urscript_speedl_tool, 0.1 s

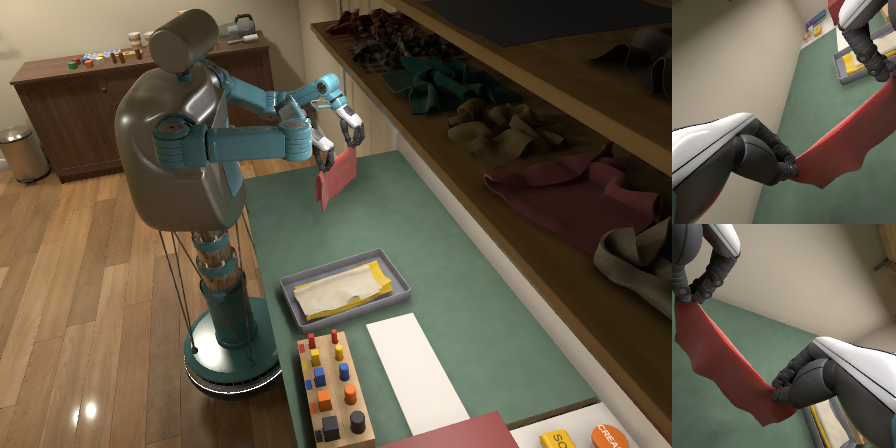R -87 809 1386, 0 100 0, 90 0 -45, 0, tips 12 38 125, 20 52 126, 5 52 126. L 11 809 1538, 0 100 0, -83 0 55, 0, tips 16 -37 125, 20 -52 126, 4 -52 125. Base. Camera 1033, -4 60 80, 100 6 0

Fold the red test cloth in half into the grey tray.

speedl(in_tool([0.000, 0.000, 0.000, 0.00, 0.00, 0.00]), a=5) # right
rq_move(255) # right
set_thumb([0.000, 0.000, 0.000]) # right
set_index([0.000, 0.000, 0.000]) # right
set_middle([0.000, 0.000, 0.000]) # right
speedl(in_tool([0.000, 0.000, 0.000, 0.00, 0.00, 0.00]), a=5) # left
rq_move(255) # left
set_thumb([0.000, 0.000, 0.000]) # left
set_index([0.000, 0.000, 0.000]) # left
set_middle([0.000, 0.000, 0.000]) # left
set_base([0.013, -0.088, -0.62])
